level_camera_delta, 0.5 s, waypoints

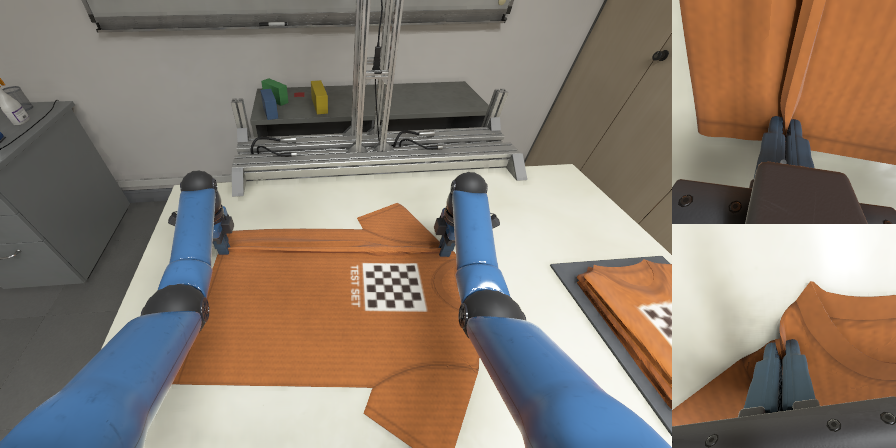R 307 678 572, -1 100 0, 0 0 -100, 7. L -318 677 579, 0 100 0, 0 0 -100, 5. Base. Head 0 45. Camera 692, 0 71 71, 100 0 0

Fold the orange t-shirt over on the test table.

R500493500500500500501 L500493500500500500501 B500500500
